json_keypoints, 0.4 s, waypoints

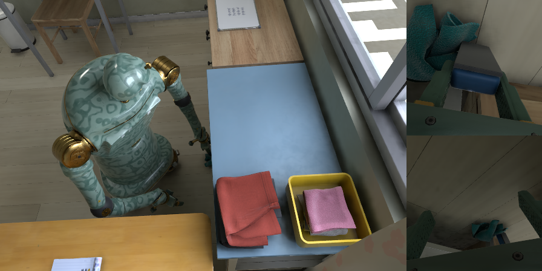R 357 -25 195, 1 40 -91, -99 -9 -5, 105. L 270 401 101, 12 20 -97, -66 75 7, 49. Base. Camera 914 -304 1695, -38 40 -83, 78 62 -6
{"right": {"points": [355.6, -73.0, 304.6, 419.3, -19.2, 198.1, 295.4, -30.1, 191.4]}, "left": {"points": [255.6, 377.1, 218.2, 246.9, 426.8, 104.0, 292.5, 375.0, 99.0]}, "base": [0.0, 0.0, 0.000]}

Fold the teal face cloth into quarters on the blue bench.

{"left": {"points": [262.9, 365.8, 218.0, 261.1, 406.3, 101.2, 299.8, 361.5, 100.1]}, "base": [-0.2, 0.1, 0.000]}
